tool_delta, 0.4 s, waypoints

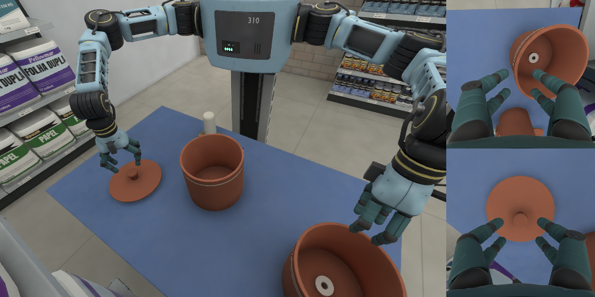R -343 493 426, 0 100 0, 92 0 40, 52, tips 19 -34 131, 19 34 131, -19 34 131, -19 -34 131. L 256 388 163, -12 98 -16, -59 -21 -78, 36, tips 19 26 131, 19 -26 131, -19 -25 131, -19 26 131. Base. Camera 596, -4 72 69, 100 5 0

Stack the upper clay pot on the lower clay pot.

R500500500500500500501t500500501i500500500m500500500r500500500 L501485569500501499479t500492499i500510498m500509499r500491498 B500500500
